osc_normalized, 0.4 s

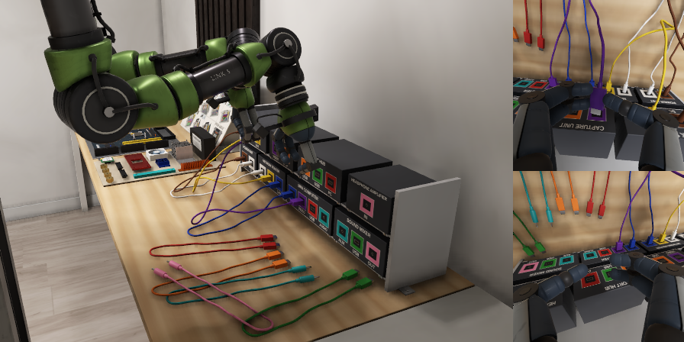R 503 -159 971, 19 25 -95, -5 97 25, 27, tips 0 -22 129, 12 22 131, -12 22 131. L 497 82 962, 12 -4 -99, 3 100 -4, 13, tips 0 14 127, 12 -15 130, -12 -17 131. Base. Camera 56 -936 1305, 39 85 -36, 91 -42 0

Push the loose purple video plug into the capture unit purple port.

[0.000, 0.000, 0.000, 0.000, 0.000, 0.000, 0.56, 0.000, 0.000, 0.000, 0.000, 0.000, 0.000, 0.000, 0.000, 0.000, -0.079, -0.012, -0.277, 0.035, 0.071, 0.059, 0.99, 0.000, 0.000, 0.000, 0.000, 0.000, 0.000, 0.000, 0.000, 0.000, 0.000, 0.000, 0.000]
